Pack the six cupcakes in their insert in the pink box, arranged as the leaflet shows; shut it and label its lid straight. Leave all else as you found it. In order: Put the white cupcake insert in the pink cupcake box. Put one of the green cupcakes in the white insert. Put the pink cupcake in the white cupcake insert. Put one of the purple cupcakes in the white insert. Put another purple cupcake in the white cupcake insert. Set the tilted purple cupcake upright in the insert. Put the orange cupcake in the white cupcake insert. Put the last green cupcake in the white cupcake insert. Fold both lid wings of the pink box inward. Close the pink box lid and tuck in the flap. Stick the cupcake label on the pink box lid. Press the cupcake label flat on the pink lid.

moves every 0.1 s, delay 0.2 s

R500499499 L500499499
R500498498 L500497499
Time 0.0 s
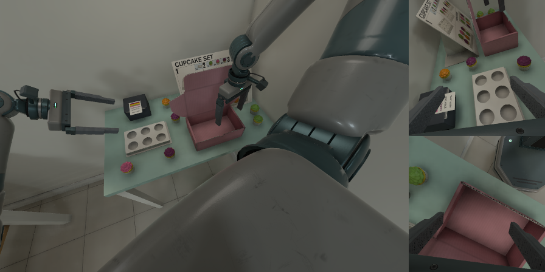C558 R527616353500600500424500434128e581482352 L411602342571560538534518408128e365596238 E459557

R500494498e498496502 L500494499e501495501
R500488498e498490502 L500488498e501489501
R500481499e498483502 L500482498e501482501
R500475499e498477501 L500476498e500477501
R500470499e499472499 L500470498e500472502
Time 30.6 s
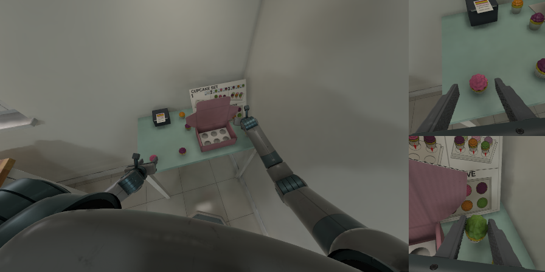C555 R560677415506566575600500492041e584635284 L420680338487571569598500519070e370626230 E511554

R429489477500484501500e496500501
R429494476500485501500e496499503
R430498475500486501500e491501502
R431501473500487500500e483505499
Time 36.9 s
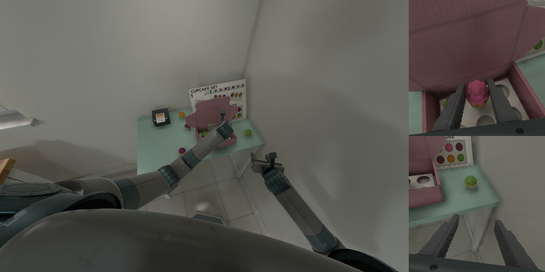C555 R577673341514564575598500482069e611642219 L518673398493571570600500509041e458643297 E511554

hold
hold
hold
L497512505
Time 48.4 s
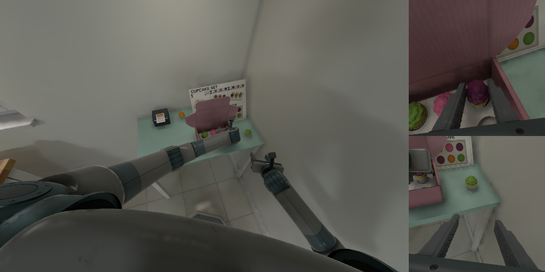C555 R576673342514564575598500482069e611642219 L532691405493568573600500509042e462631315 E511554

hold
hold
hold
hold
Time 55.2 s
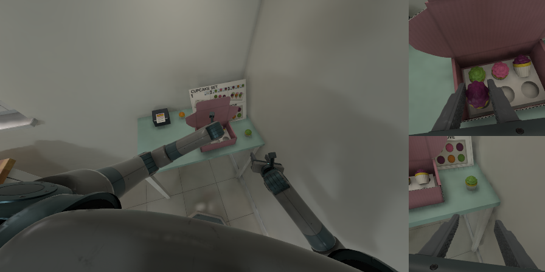C555 R576673342514564575598500482069e611642219 L503674381488582555598500521042e435637310 E511554

L501527501500497500500
L501539501
L501542501e508509487
L501538500e506508488
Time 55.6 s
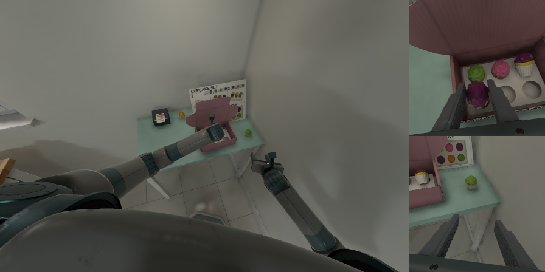C555 R576673342514564575598500482069e611642219 L503679381487583555597500523042e435637309 E511554

L500531499
L499525499
L499521499501500500512
L499514499
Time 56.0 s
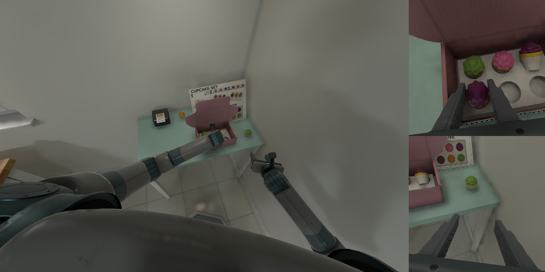C555 R576673342514564575598500482069e611642219 L503693382486583555597500524042e437640305 E511554

hold
hold
hold
hold
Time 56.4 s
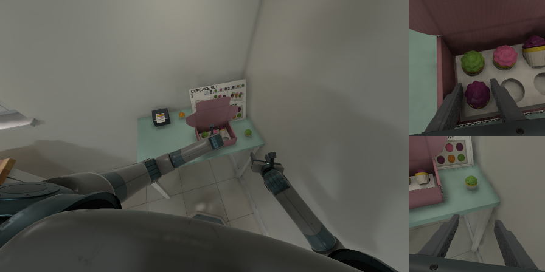C555 R576673342514564575598500482069e611642219 L503696382486582555597500524054e438641304 E511554

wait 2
R493497511497501505500 L501484492
R487494523493504511500 L503468485
R481491536489508518500 L504452482
R477490542486512523500 L502443483
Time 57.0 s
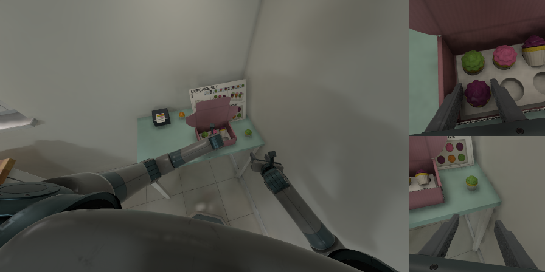C555 R575672345512567574598504481069e610643224 L504692380486582555597500524054e437641304 E511554

R475489544486516526500e463509571 L495436490500502500500
R475489542486519526500e456507568 L486434498500504500500
R476490538486521525500e453504563 L473436508501507500500
R477490535487523524497e453500559 L464441516501509501503
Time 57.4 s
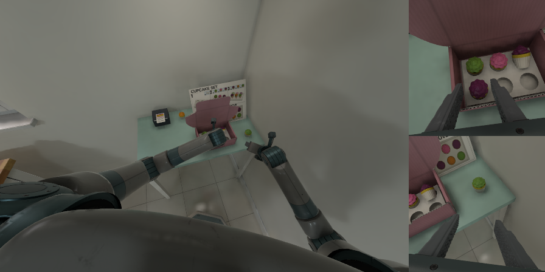C555 R568670359503579561589526463069e599646245 L503673376488582556598500522054e435638307 E511554

R479491532488525523500e453498554 L456447524501510501500
R480491531489527521500e453495549 L453452529501510501500
R482492530490528520500e454493545 L451457534501509500500
R483492529491529518500e455490542 L450462537501508500505
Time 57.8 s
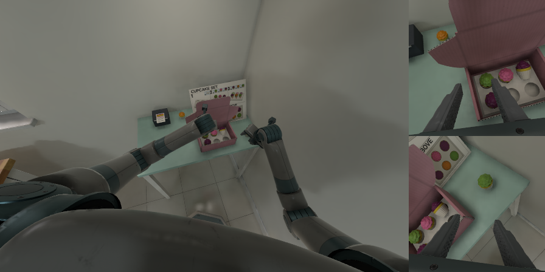C555 R561667370495587549565540436066e584646263 L491655382494581558599500511057e422631314 E511554

R484493527492530517500e456489538 L450470543501506500500
R485493526492531516497e457487536 L451479547500505500500
R485494525493532515500 L455492551500504500500
R486495525493532514500 L459506554500503500505
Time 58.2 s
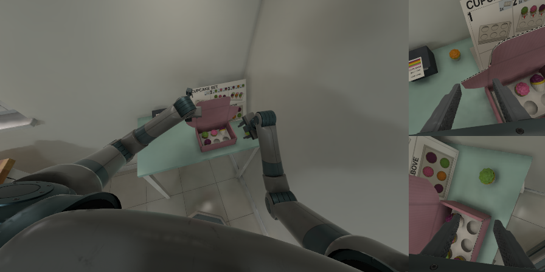C555 R556665380492590542531542415063e570643276 L475645396498581558600500503062e407622319 E511554

R486496524493533513500 L466520555500501500500e491490505
R486496524494533512500 L471531555500499500503
R486497523494534511500 L478542551500497500500
R485498521494534510496 L483548548500496500500
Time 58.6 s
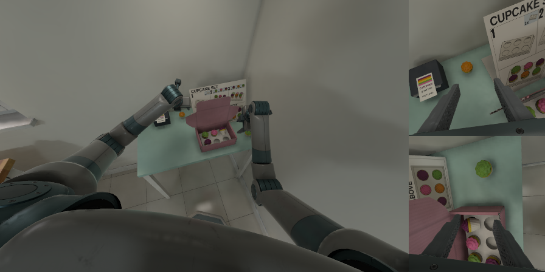C555 R551664388492592537490537407063e557637286 L462650414500582557600500501070e402617321 E511554

R483500520494534510500e476478526 L486553545500495500500
R482503518494534510500e487479524 L488554542500495500500
R481506515494534509500e495480522 L490550535500495500500
R480509511493534509500e499482520 L492542527501495500500
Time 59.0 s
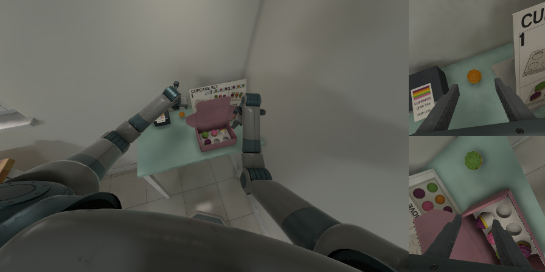C555 R546664396495594533452526417059e549630293 L457667430497583556600500506070e409617324 E511554

R479513507493534509500e499484517 L496527516
R478516504493534509500e500485516 L499514507
R479518504493534509500e500484516
R481520505493534509500e497482517
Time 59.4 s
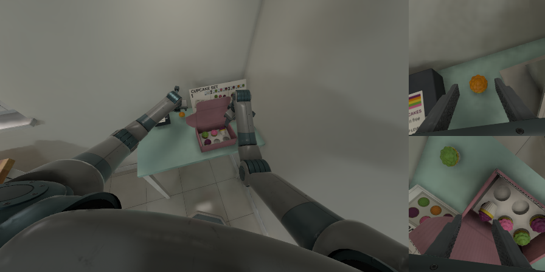C555 R539668399497596527424515437059e548626297 L454677438495583556599499510070e414618325 E511554

R485520505494530508500e498482516
R490518505495524507500e501484515
R495511503497516505500e503488511
hold
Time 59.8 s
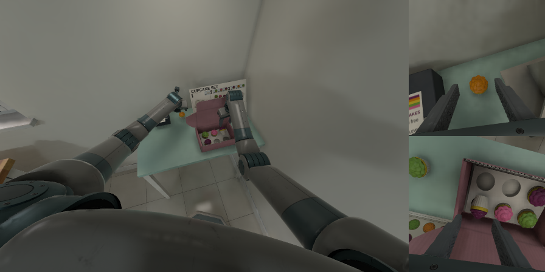C555 R533675401497598520404503471059e547620303 L454678438495582557599499510070e415618326 E511554

R500501499
hold
hold
hold
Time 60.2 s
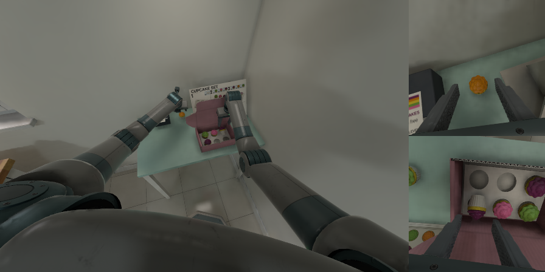C555 R532677402496598519402500478059e547619304 L454678438495582557599500510070e415618325 E511554

hold
hold
R503498498 L502497499
hold
R503498498
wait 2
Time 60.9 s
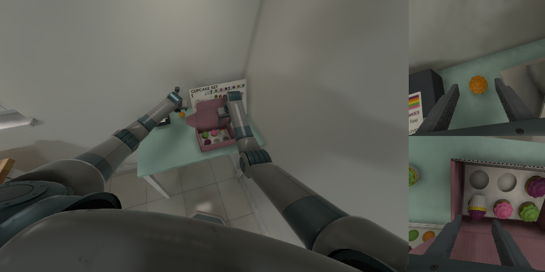C555 R533677402495598519403500478059e548620304 L455678438495582557599500510070e416618326 E511554

hold
R500512499499499500497
R500525499
R499533500499499499500
R500533501
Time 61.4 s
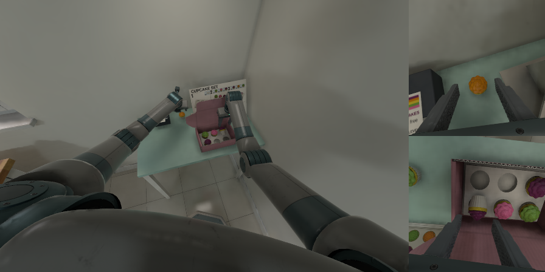C555 R533678402495598519403500478056e548620304 L455678438495582557599500510070e416618326 E511554

R499530502
R500527502
R500523502
R500518502
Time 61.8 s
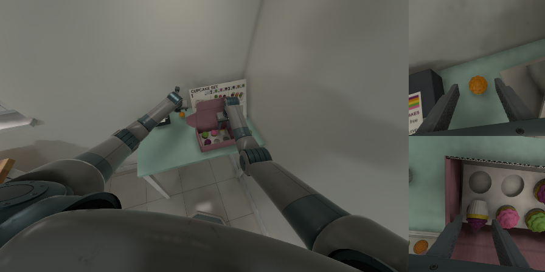C555 R532689402496598517403500477056e548618306 L455678438495582557599500510070e416618326 E511554

R500511501
R500505499
hold
R500499498500500501485
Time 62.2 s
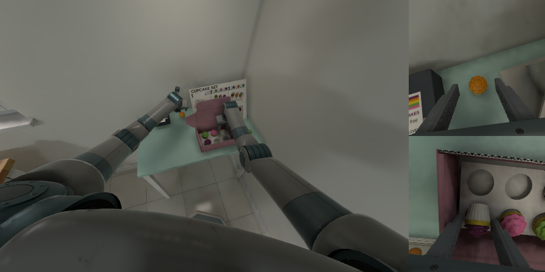C555 R532696404496598518403501477056e547615308 L455678438495582557599500510070e416618326 E511554

hold
hold
R501498498500500500500
hold
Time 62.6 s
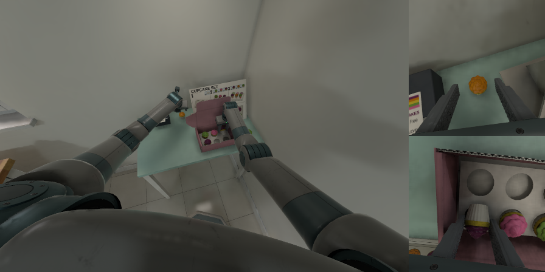C555 R532697404496598518403500477045e547615308 L455678438495582557599500510070e416618326 E511554

hold
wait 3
R501498497
hold
hold
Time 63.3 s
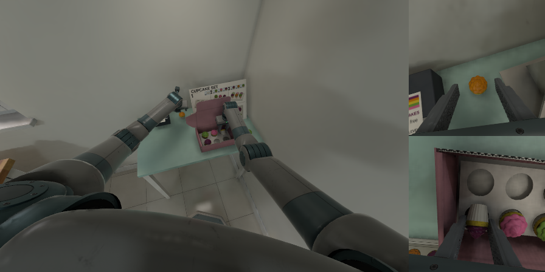C555 R532697404496598517403500477042e547615308 L455678438495582557599500510070e416618326 E511554

hold
R500495499504500501500
R500491500508500502500
R500489500512500503500
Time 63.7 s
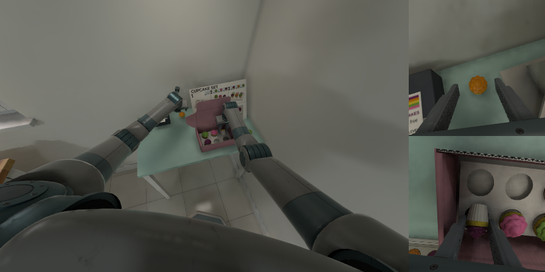C555 R532697404496598518403500477042e547615308 L455678438495582557599500510070e416618326 E511554

R500488500516500504500 L501498498
R501490500518500504500
R501492499520500505500
R501493499520500505500
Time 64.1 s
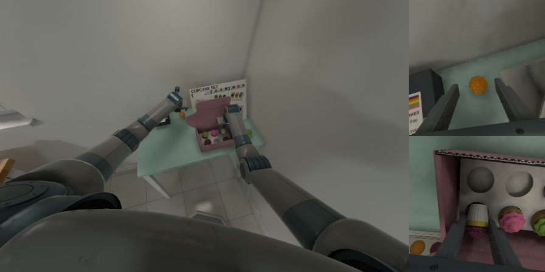C555 R532693404492595531403500477042e548624300 L455678438495582557599500510070e416618326 E511554

R501494498520500505500
R501494498520500505500
R501495497520500505500
R502495498520500504500
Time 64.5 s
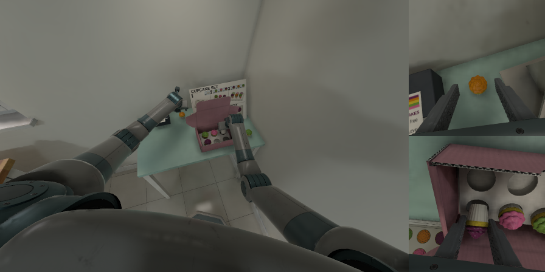C555 R532692404487585551403500477042e550636286 L455678438495582557599500510070e416618326 E511554

R502495498520500505500
R502494498520500505500
R502495497520500505500
R502495497520500504500
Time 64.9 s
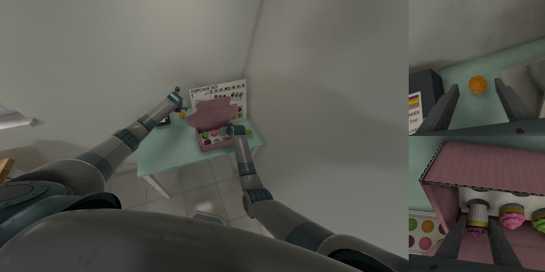C555 R532690404483569571403500477042e552645271 L455678438495582557599500510070e416618326 E511554

R501495497518500504500
R502496497513500503500
hold
hold
